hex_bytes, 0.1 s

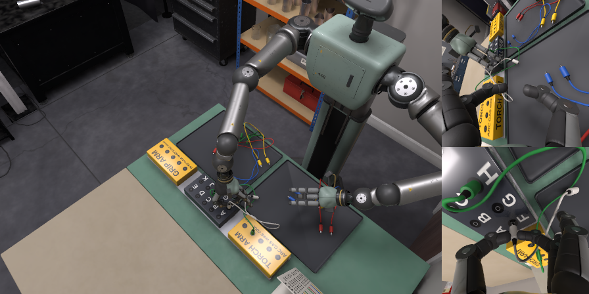R 17 1194 588, 10 96 -24, 97 -5 23, 7, tips 0 -16 129, 23 77 146, 0 9 131, -23 79 145. L 287 1147 602, -81 49 32, 58 71 39, 23, tips 0 21 129, 23 -102 129, 0 -20 131, -23 -102 129. Base. Camera 1271, -1 81 59, 100 1 0

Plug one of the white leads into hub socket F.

8067FE81B800800800FFF800800800800800800800800800800800800800800800800800800D0F800800800800800800800800800800800800800800800
